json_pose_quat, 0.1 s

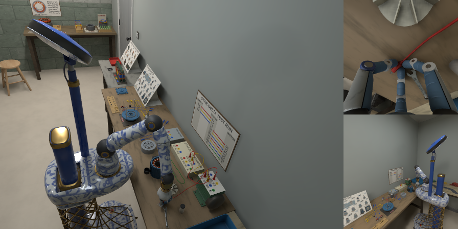R 350 -252 10, 0 2 -100, 26 -96 -2, 12, tips 0 -17 142, 10 7 142, -11 7 142. Base. Camera -45 -969 1302, 37 72 -59, 92 -38 11
{"arm": {"position": [0.350, -0.252, 0.010], "rotation": [0.008, -0.991, -0.132, 0.001], "gripper": 0.012, "thumb": [0.000, -0.017, 0.142], "index": [0.010, 0.007, 0.142], "middle": [-0.011, 0.007, 0.142]}, "base": [0.000, 0.000, 0.000]}

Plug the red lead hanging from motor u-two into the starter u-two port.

{"arm": {"position": [0.350, -0.251, -0.002], "rotation": [0.002, -0.991, -0.133, 0.002], "gripper": 0.000, "thumb": [0.000, 0.001, 0.135], "index": [-0.010, -0.006, 0.128], "middle": [0.009, -0.006, 0.128]}}
